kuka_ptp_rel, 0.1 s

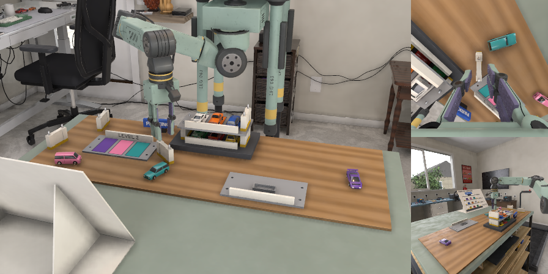R joints 69 110 -79 109 -68 93 -7, 666 -83 101, 0 0 -100, 76 -65 0, 32. Torso joints 619. Base. Camera 1725 356 646, -86 -26 -45, -28 96 -1

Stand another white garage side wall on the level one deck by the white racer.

PTP_REL {A1 0.01, A2 -0.39, A3 -0.55, A4 0.42, A5 -0.55, A6 -0.49, A7 0.18}
